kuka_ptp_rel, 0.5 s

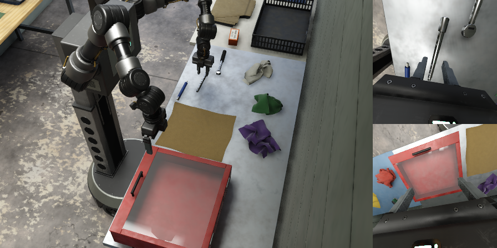R joints 150 -5 140 105 34 48 173, 484 -407 414, 0 0 -100, 0 100 0, 110. L joints 93 51 -126 120 -60 -14 65, 401 348 58, 0 0 -100, 100 0 0, 37. Torso joints 841. Base. Camera 928 -1167 1545, -25 59 -77, 93 36 -3

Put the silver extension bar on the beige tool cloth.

R: PTP_REL {A1 -0.02, A2 0.01, A3 -0.04, A4 0.08, A5 -0.01, A6 -0.09, A7 -0.08}
L: PTP_REL {A1 -6.33, A2 -1.25, A3 0.98, A4 -4.93, A5 3.26, A6 -2.63, A7 -3.66}
